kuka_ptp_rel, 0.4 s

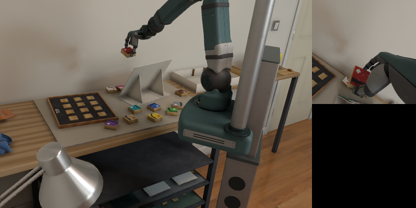R joints 30 8 121 -4 10, 548 -262 318, 32 -7 -95, 75 -59 29, 34, tips 15 13 125, 15 80 125, 6 44 63. Torso joints 660. Base. Camera -82 1109 708, 29 -86 -41, -93 -35 8

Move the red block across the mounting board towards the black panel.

PTP_REL {A1 -10.43, A2 4.46, A3 7.43, A4 -8.19, A5 1.20}
GRIP(19.0)
